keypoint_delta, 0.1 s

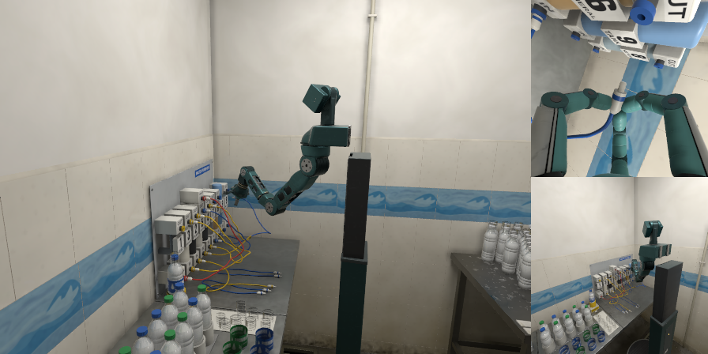R -162 520 1951, -21 56 80, 24 -76 60, 10, tips 0 -19 136, 10 5 136, -9 5 134. Base. Camera 849, 0 20 98, 100 -1 0

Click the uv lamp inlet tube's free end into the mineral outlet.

R441490501526518488524537479t500521486i480489480m518489482 B500500500
